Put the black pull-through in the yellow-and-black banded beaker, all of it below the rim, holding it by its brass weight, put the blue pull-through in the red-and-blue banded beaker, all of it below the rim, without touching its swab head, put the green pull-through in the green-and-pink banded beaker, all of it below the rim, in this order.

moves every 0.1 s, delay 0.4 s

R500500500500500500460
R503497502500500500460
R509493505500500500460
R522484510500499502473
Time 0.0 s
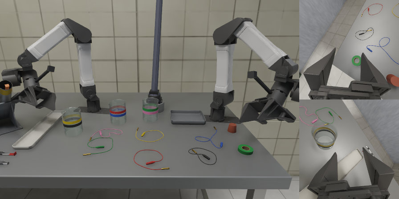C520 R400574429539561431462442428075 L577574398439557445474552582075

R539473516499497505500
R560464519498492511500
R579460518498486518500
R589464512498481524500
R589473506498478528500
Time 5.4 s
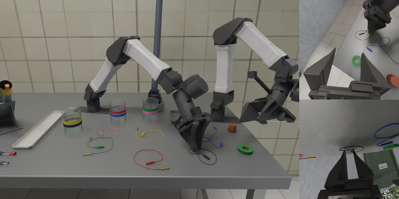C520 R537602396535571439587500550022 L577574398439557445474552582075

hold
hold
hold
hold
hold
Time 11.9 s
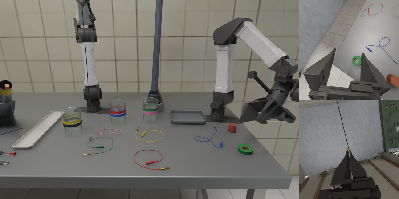C520 R440487425516537408599501517004 L577574398439557445474552582075

R470508519502516499500
R479506515502512500500
R487505510
hold
hold
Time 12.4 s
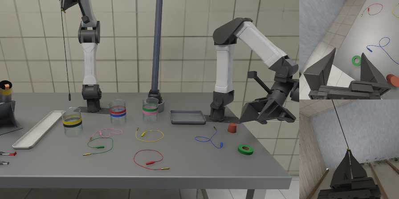C520 R425490434492540408600500492004 L577574398439557445474552582075

hold
hold
hold
hold
hold
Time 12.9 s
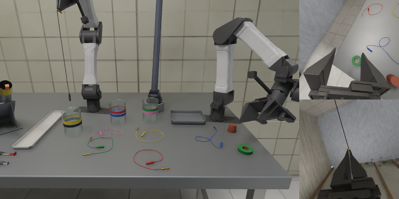C520 R422490435488539409599500487004 L577574398439557445474552582075

hold
hold
hold
R495514502503504499500
R495525501504505499500
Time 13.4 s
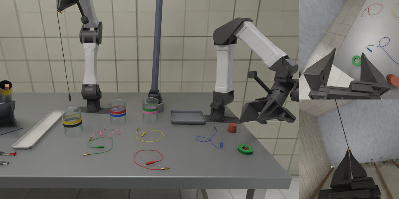C520 R422490435488539409599500487004 L577574398439557445474552582075

R494541500507507498500
R494551498509508498500
R496559495510509497500
R498566492512510497500
R500573490512512496500
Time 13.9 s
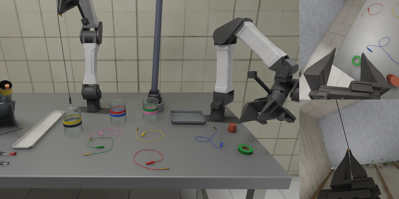C520 R422496436487545411599501486004 L577574398439557445474552582075

R500578490512513496500
R498581490511515496500
R496582490510516496500
R496580489510517495500
R497578488510517494500
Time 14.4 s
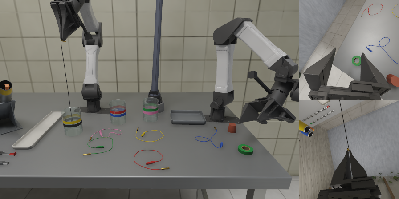C520 R422520436483561423598501479004 L577574398439557445474552582075

R498572489508516494500
R499565490506515495500
R499551491503512496500
R500536492
hold
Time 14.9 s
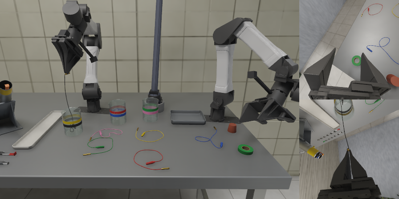C520 R421549435475575438594502465004 L577574398439557445474552582075

hold
R499503493497503500500
hold
hold
hold
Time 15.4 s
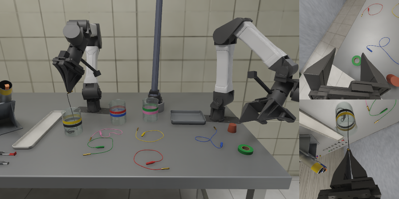C520 R422562434473579445590501457004 L577574398439557445474552582075

hold
hold
hold
hold
hold
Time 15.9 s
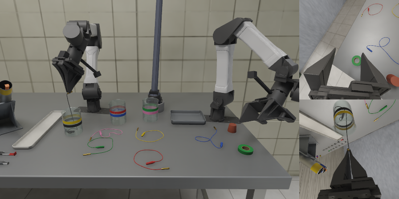C520 R422562433473578444590500456004 L577574398439557445474552582075

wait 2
R499508499500501500500
R500515500501500500500
R500528501503500500500
R500540501504499499500
R499547499504498498500
R499551495503497498500
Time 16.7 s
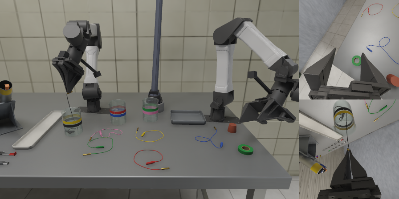C520 R422562433473578444590500456004 L577574398439557445474552582075

R498551491
R498548487499497498500
R499540486
R500529486
R500517487
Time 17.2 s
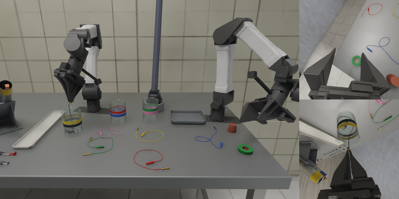C520 R421576435473582449590502456004 L577574398439557445474552582075

hold
hold
hold
hold
hold
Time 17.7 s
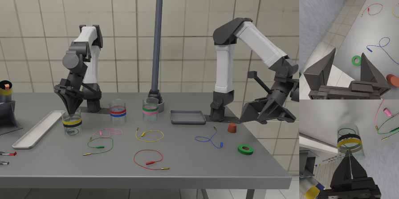C520 R421587433475583449591502458004 L577574398439557445474552582075

hold
R500506501501500499510
hold
hold
hold
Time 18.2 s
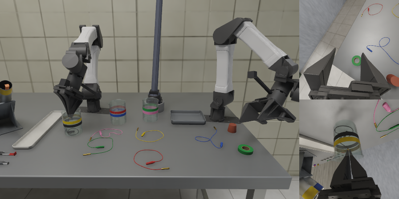C520 R421587431475581447591500458004 L577574398439557445474552582075

R500503501
R500495501
R500481501
R500461501500500500500
R500442500497500501500
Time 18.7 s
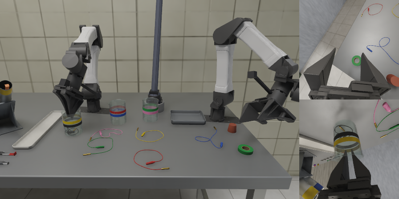C520 R421587431475581447591500458014 L577574398439557445474552582075

R499428498492500503500
R499425502487500506500
R498426507482500510500
R498435510480500512500
R497449510481502512500
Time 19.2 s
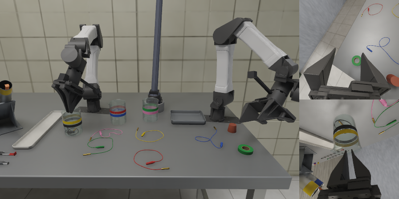C520 R421576429475579444591499459014 L577574398439557445474552582075

R495464508485503510500
hold
hold
hold
hold
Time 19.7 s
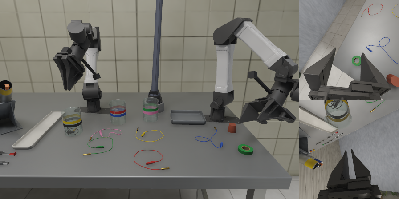C520 R422556430471563428592499462014 L577574398439557445474552582075

L499501504501503498460
L498502509502507494460
L496505519505515487460
R499495501 L494507528508524480471
L493509536509533472500
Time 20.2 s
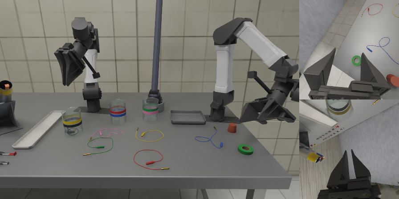C520 R421554431467560427591501459014 L577574398439557445474552582075

L490511542511539467500
L489514548511543464500
L490516550511546463500
L493515551508547461500
L496515549506547461500
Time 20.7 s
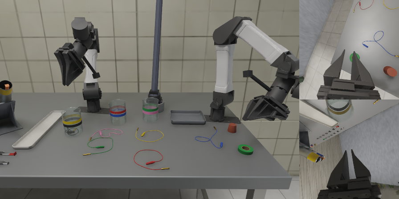C520 R421554431467560427591501459014 L575575403440569459499550586024

L498517548504547461500
L500520548503546461500
L499527551502545461500
L498537556502542463500
L500543551501533469500
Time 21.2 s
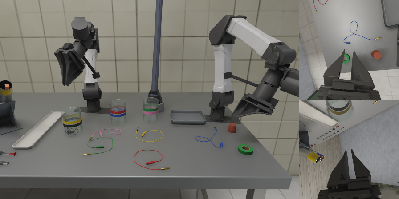C520 R421554431467560427591501459014 L568580417457590492556533576024

L504544539499522477500
L506537523498511484500
L506529509
hold
L503511495
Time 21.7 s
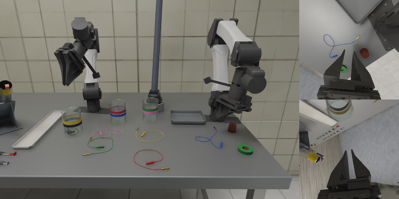C520 R421554431467560427591501459014 L564590435490599507592507539024

hold
hold
hold
hold
hold
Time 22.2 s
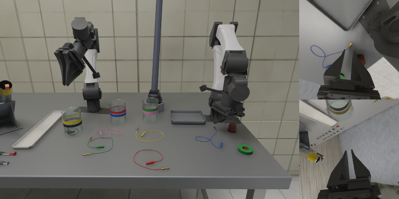C520 R421554431467560427591501459014 L566596437498600506593500536024

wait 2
L501505502
L500508505
L500514508498499499500
L500519510
L501524508
L501527504497499499500
L501524500
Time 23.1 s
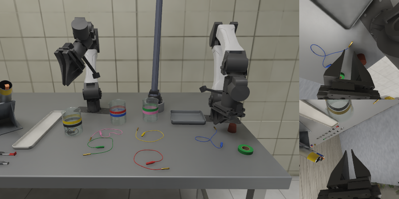C520 R421554431467560427591501459014 L566597437498600505593500536024

L500519496
hold
hold
L500511494497500499476
L500509494
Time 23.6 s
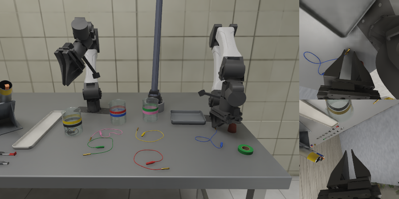C520 R421554431467560427591501459014 L566604441498600506593500536024

L503502495494501496500
L503490494490503495500
L504470486481508492500
L504446477473513490500
L504420464465515489500
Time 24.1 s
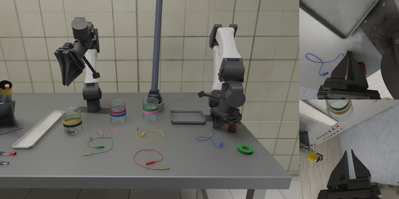C520 R421554431467560427591501459014 L565604441497600505593501536004

L504400450460514488500
L503390442459511488500
L503388440461508488500
L501388446464508489500
L500390456468509490500
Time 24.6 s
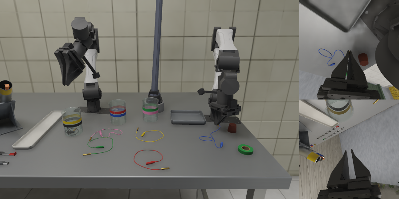C520 R421554431467560427591501459014 L564592433501598480597504523004

L501395471472510491500
L502404486477510492500
L504420496484509493500
L505437503490507493500
L506450505496505493500
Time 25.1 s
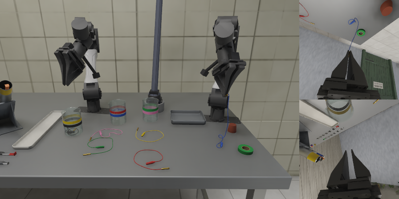C520 R421554431467560427591501459014 L562554414502578438599506511004

L505456505498505494500
L500450504496508495500
L494440502491513496500
L484433502488518497500
L475431503486523497500
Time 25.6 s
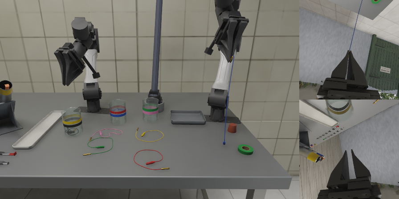C520 R421554431467560427591501459014 L561527410498564423600505501004

L464440505487527498500
L456453507491530498500
L446471510496533496500
L436486514500536495500
L424496520502540495500
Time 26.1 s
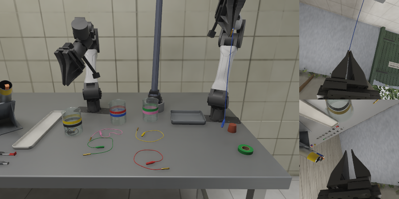C520 R421554431467560427591501459014 L556505409487552416599504487004

L413502527503543495500
L403504535502545496500
L396502544500547498500
L393501551498546500500
L393498554497544503500
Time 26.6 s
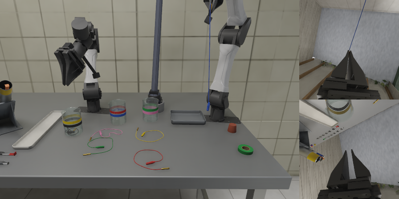C520 R421554431467560427591501459014 L537493412457546422588502452004

L396495556496540507500
L401492557495536509500
L409489557495532511500
L417487555496528513500
L426485552496524513500
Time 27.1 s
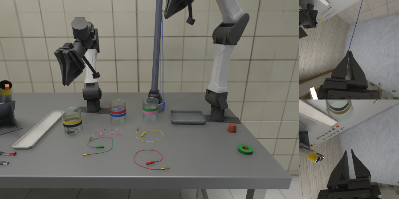C520 R421554431467560427591501459014 L504497426428551453554500416004

L436485549497521513500
L446485545497518512500
L455485539498515511500
L466486531498511509500
L475487524499508508500
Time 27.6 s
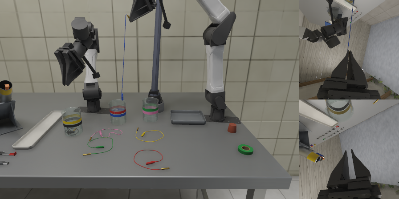C520 R421554431467560427591501459014 L477497444413545479524500403004

L483489516499506506500
hold
hold
hold
L493496503
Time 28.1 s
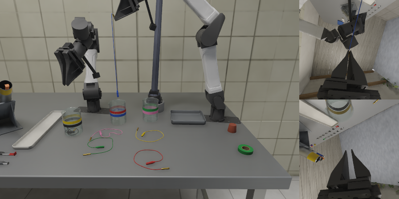C520 R421554431467560427591501459014 L465495456408538491510501401004

hold
hold
hold
hold
L493497503
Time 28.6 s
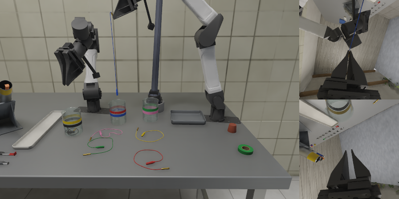C520 R421554431467560427591501459014 L464494457408537492509501400004

hold
L493498503
L495505501499504501500
L497516499499506499500
L499532497499510494500
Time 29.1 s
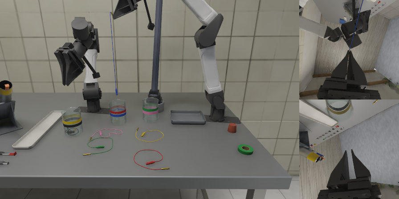C520 R421554431467560427591501459014 L464494457407537492509501400004

L503544496500514491500
L505551495499518490500
L504559496499524489500
L503567500498530488500
L501573503497534488500
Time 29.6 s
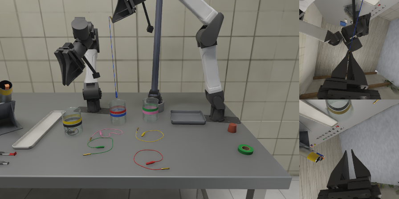C520 R421554431467560427591501459014 L463502457410543495506500400004

L501576504497537490500
L501576505496539492500
L499577504496540493500
L497578502495539494500
L494577501495536496500
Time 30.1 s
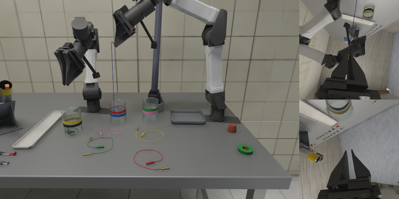C520 R421554431467560427591501459014 L465526454421560513485501401004

L494575501495531497500
L495562501497524498500
L495543501498517501500
L493525501
hold
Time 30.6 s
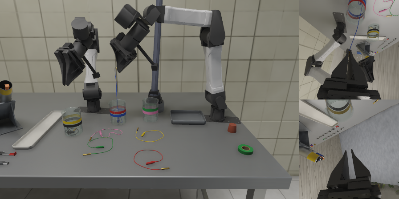C520 R421554431467560427591501459014 L466550454438569536452502413004

hold
hold
hold
hold
hold
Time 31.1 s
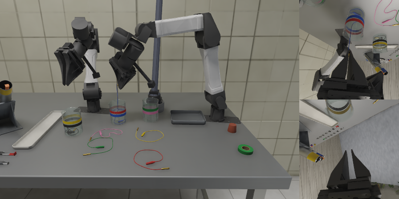C520 R421554431467560427591501459014 L466563454445572544438501421004

hold
hold
hold
hold
hold
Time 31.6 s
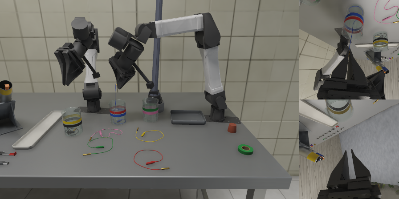C520 R421554431467560427591501459014 L465562454445571544438500422004

hold
hold
hold
L497513501500502499500
L495520502499502499500
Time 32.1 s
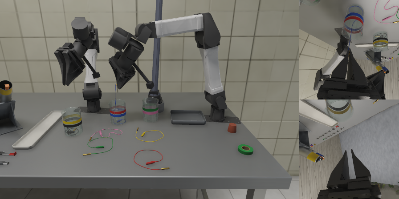C520 R421554431467560427591501459014 L465562454445571544438500422004

L493533504498503498500
L490546506497503497500
L489556507496503496500
L487562507495503496500
L486561507
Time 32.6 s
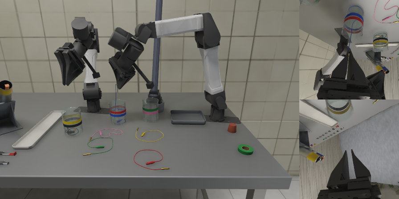C520 R421554431467560427591501459014 L465563455445571544437499422004

L485557505
L485547503
L487535501
L488524500
hold
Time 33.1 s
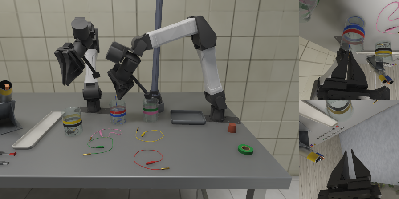C520 R421554431467560427591501459014 L464579458450575544435502424004

hold
hold
hold
hold
hold
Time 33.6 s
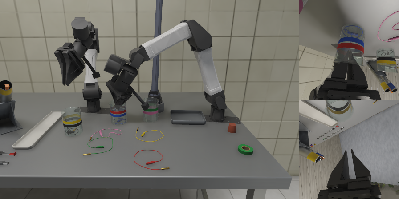C520 R421554431467560427591501459014 L461587458449574543435499424004

hold
hold
L501512501499500498510
hold
hold
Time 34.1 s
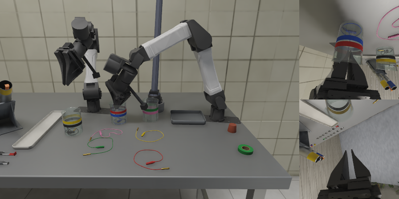C520 R421554431467560427591501459014 L460586458448574543435498424004

hold
L501507501
L502498500
L502482500501500499500
L502460501502500501500
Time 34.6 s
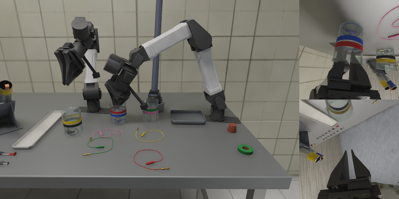C520 R421554431467560427591501459014 L460586458448574543435498424014

L502445501503500503500
L500441502504500505500
L501448503
L504461504
hold
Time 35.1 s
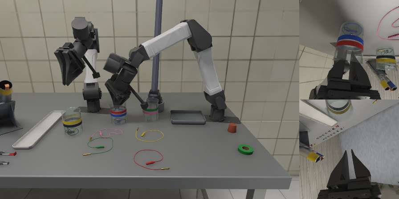C520 R421554431467560427591501459014 L460583457449574543435499424014

hold
hold
L503486499501496503513
L500483495500492507500
L496482481498483514500
